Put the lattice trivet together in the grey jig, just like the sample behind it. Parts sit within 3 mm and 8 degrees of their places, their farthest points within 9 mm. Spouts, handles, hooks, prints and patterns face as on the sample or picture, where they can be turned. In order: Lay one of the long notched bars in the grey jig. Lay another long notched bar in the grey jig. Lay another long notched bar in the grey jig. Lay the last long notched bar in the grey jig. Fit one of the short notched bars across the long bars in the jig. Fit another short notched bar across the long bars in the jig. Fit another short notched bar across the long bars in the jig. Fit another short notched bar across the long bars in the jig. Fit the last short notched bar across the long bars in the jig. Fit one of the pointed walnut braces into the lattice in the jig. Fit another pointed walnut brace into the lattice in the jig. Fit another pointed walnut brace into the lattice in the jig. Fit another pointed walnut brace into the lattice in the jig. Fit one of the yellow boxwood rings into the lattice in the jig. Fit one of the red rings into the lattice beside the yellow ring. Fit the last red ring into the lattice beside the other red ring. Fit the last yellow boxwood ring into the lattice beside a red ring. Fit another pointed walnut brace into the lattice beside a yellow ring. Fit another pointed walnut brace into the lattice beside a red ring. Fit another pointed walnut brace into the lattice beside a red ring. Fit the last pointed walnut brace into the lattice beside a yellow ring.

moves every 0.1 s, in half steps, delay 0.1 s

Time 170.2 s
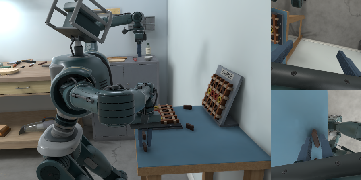C518 R504626452497600496402496483018e485557383 L504563606499600500497500600110e433520623

hold
hold
hold
hold
R500474500e497484503
R502448507500502500500e498470506
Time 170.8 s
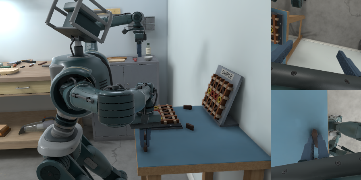C518 R504624452497600496402496483011e485556383 L504563606499600500497500600110e433520623

R504432531500512500500
R505436557497524501500
R507456581497530501500
R506478596497530501500
R507492605500530500500e576460601
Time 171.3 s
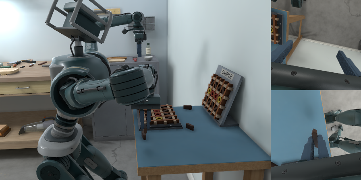C518 R505611468496600494400496502011e498545397 L504563606499600500497500600110e433520623

R509498607500528500500e568466607
R509500607498530499500e559474608
R507502605498530499500e549482608
R507502605500530500500e538486607
R509500605500530500500
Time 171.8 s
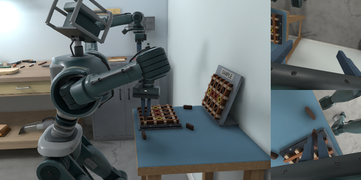C518 R508611495494600493404496528011e513538426 L504562606499600500497500600110e433520623

R509500607498530499500
R509500605498530499500
R507500605499530497500e506498604
R508500603499528497500e497500603
R509502605498528499500e492504605
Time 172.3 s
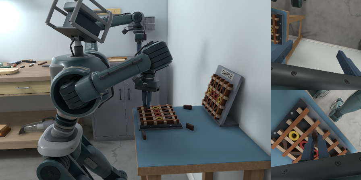C518 R510611523493599493415498553011e516538454 L504563606499600500497500600110e433520623

R511508601498528499500
R507518581498526499500
R505526557499520497500
R503524529501510498500
R501520509
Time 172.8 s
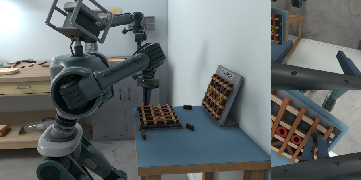C518 R511615541492599492427500568011e514542473 L504563606499600500497500600110e433520623

R501512498
R501506498
hold
hold
hold
R500504500
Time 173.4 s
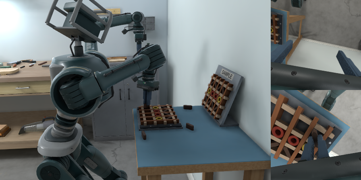C518 R511617541492599493427500568011e514543473 L504563606499600500497500600110e433520623

R500508500
R502508501
R504504501503500499500
R502502501506500496500
R500504500509500493500
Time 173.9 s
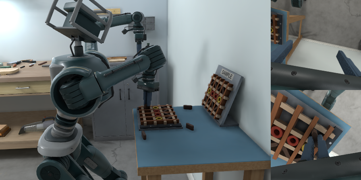C518 R512618541494600494427499568011e515544472 L504563606499600500497500600110e433520623

R498510499506500494500
R499516497
R501520498
R501522498
hold
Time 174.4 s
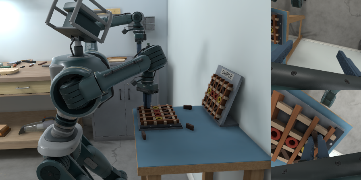C518 R512621541496600497427499568011e515544471 L504563606499600500497500600110e433520623

hold
hold
R500504500500500500510e497494503
R500502500
R498500499
R498496499
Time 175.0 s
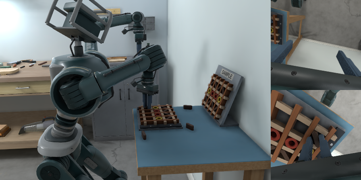C518 R512621541497600498427499568021e515543471 L504563606499600500497500600110e433520623

R498488499503500497500
R498480499505500493495
R500484500504500495500
R500492500503500499487
hold
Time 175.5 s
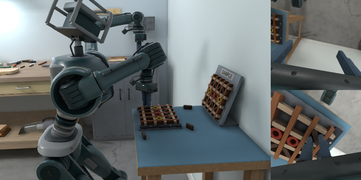C518 R511618541500600500427500568011e515541469 L504562606499600500497500600110e433520623

R500502500
R500504500
R500506500
R500512500
R500518500
